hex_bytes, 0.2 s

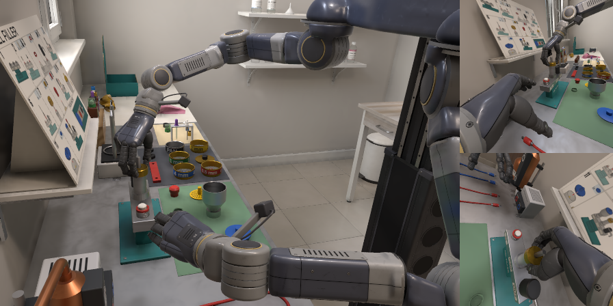R -213 421 837, 1 100 0, -41 1 -91, 36, tips 15 21 124, 24 72 125, 7 73 125, -10 41 57, -22 41 52. L -59 444 586, -6 74 67, 81 43 -39, 96, tips 15 12 123, 21 -106 124, 4 -106 125, -12 -107 122, -28 -104 102. Base. Camera 619, 2 40 92, 100 -5 0

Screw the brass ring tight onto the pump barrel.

8018058037F67ECA5BC60800800800800800800800800800800800800800800800800800800800800800000800800800800800800800800800800800800800800800800800800
